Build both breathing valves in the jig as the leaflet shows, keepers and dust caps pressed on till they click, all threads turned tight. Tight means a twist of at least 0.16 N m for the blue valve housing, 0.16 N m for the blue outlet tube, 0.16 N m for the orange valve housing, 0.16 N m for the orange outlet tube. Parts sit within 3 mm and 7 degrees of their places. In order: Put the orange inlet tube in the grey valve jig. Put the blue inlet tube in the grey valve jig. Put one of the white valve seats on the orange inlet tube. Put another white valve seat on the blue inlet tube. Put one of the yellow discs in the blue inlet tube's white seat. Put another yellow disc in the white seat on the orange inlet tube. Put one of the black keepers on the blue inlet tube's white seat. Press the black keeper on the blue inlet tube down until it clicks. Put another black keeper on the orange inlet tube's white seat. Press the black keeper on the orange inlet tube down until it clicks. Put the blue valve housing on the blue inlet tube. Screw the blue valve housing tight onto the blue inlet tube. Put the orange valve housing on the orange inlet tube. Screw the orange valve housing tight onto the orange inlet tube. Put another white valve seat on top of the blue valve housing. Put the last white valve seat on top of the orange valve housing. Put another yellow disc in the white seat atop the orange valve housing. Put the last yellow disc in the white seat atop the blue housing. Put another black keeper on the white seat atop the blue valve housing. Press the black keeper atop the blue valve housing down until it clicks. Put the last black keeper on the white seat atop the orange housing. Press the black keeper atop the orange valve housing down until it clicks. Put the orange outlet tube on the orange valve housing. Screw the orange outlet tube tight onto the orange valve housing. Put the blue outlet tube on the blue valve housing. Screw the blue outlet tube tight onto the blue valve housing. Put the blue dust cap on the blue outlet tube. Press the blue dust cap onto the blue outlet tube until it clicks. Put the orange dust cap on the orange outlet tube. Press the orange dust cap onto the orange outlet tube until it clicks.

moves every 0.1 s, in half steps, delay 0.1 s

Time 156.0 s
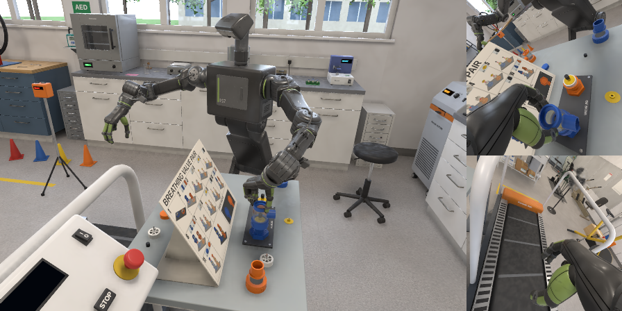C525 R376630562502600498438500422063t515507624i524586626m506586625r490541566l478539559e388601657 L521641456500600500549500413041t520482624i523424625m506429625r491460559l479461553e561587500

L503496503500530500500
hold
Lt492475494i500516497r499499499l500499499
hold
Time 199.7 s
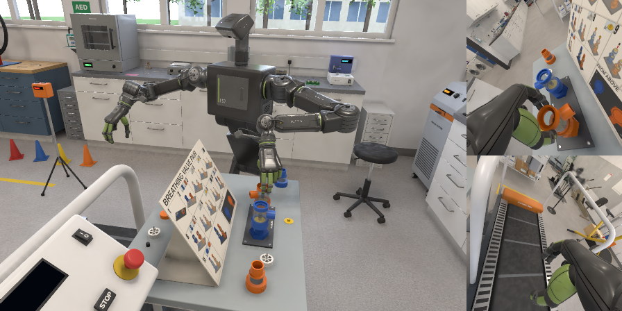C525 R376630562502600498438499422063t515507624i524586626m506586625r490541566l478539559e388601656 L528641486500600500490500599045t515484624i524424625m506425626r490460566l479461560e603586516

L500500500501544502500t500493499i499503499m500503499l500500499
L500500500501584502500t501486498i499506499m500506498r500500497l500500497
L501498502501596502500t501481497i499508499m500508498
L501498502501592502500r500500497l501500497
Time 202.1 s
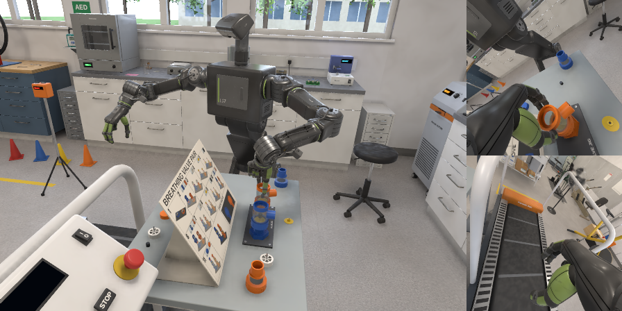C525 R376630562502600498438499422063t515507624i524586626m506586625r490541566l478539559e388601656 L527641487500600500506500400051t516487625i524421626m506422626r490458556l478458551e584586505

Lt499502500r500501507l501503504
L503500500l501501505
Lr500500504
Lr500501503l501500503
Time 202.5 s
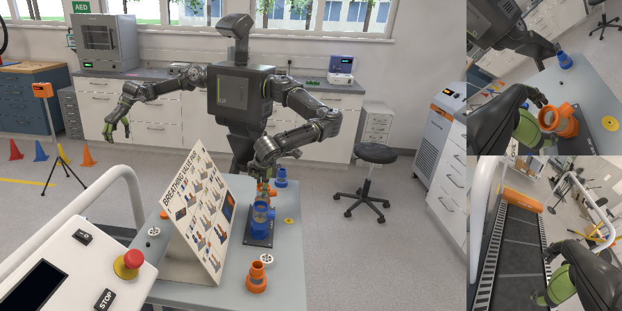C525 R376630562502600498438500422063t515507624i524586626m506586625r490541566l478539559e388601656 L527641486500600500506500400057t515489625i524418626m506417626r490459563l478461556e583586505

L501498502500486500500r500500502l501501502
L501498502500454500500r500500502l500500502e530492512
L501498502500430500500
L503496500498424501500l500500501
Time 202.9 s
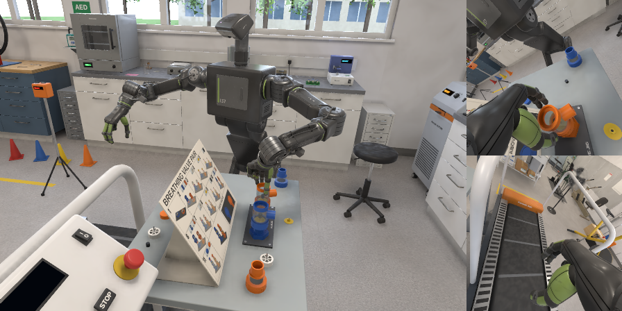C525 R376630562502600498438500422063t515507624i524586626m506586625r490541566l478539559e388601656 L527641486500600500535500406057t515489625i524418626m506417626r490460566l478461559e589585508

L503498500498422501500t500498500i500501500m500501500
L502498499500422500500t500493499i500503499m500504499r500500499l501500500
L500498500500438500500t500498500i500501500m500501500r501500500
L500496500500470500500t500492499i500504500m500505499r500500499l500500499
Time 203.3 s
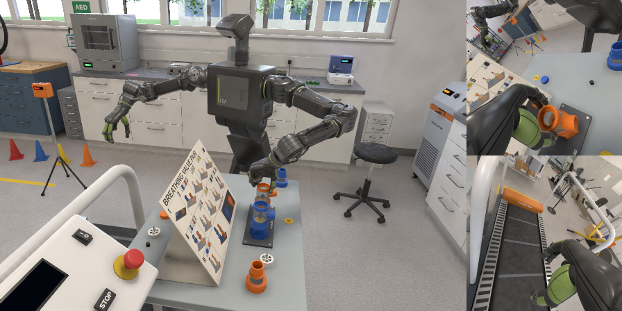C525 R376629562502600498438499422063t515507624i524586626m506586625r490541566l478539559e388601656 L527641486500600500579500439050t515485624i524420625m506420625r490460565l479461559e601584515

L501498502500492500500t500501500i500501500m500501500r500500501l500500501
Li500501500l500500501
hold
hold
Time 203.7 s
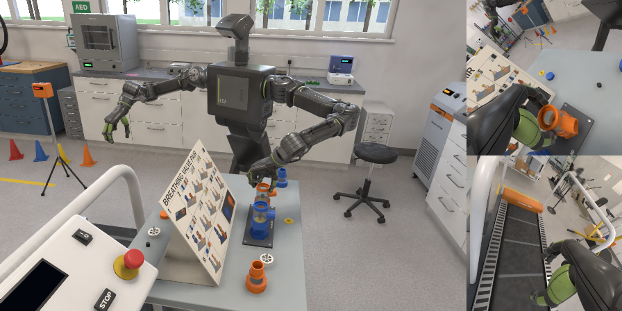C525 R376630562502600498438500422063t515507624i524586626m506586625r490541566l478539559e388602656 L527641486500600501581500442050t515486624i524421625m506421625r490460566l479461560e602584515

hold
L501496504
hold
hold
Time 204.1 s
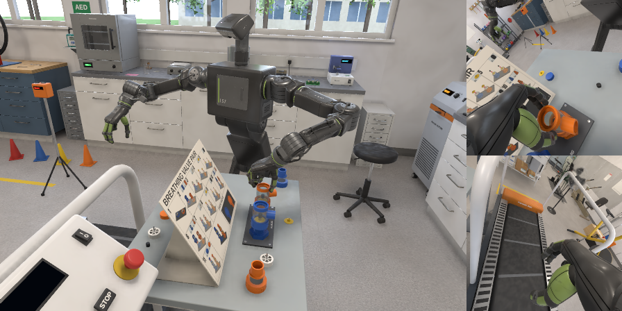C525 R376630562502600498438500422063t515507624i524586626m506586625r490541566l478539559e388601656 L527641486500600501581500441050t515486624i524421625m506421625r490460566l479461560e602584515

hold
Lt500495500i500505500m500505500
L501498502498500501500
Lt500495500i500505500
L503498503500504500500t500499500i500501500m500499500
L501498502500528500500t500490499i499504499m500503499r500500498l500500499
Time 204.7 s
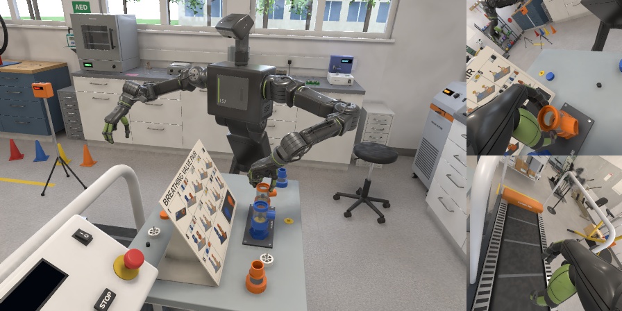C525 R376630562502600498438499422063t515507624i524586626m506586625r490541566l478539559e388601656 L527641486500600500581500441045t515485624i524424626m506425625r490460566l479461560e602584515

L501500502500552500500t501480497i499509499m500508498r500500497l501500497e459504472
L500500503500562500500t501474495i499512498m500512497
L500498503500564500500r500500497l501499497
L498498504500554500500t498475494i499513498m500512497r500500497l501500497
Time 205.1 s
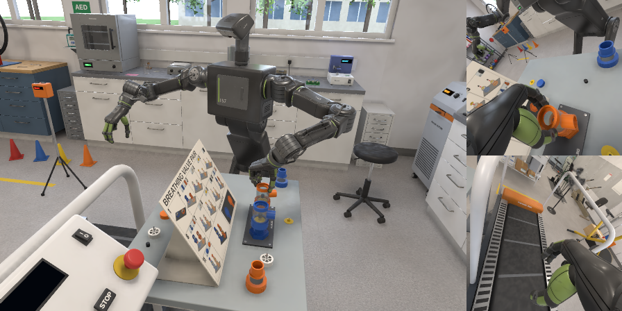C525 R376630562502600498438500422063t515507624i524586626m506586625r490541566l478539559e388601656 L527641486500600500554500416042t518482625i524425625m506426625r490460564l479461557e593585510

L498498504500542500500t496475494
L500498503500536500500r500500497l500500498
L501500504500532500500t495475493i499513497m500509497l500500498
L503500503500520500500
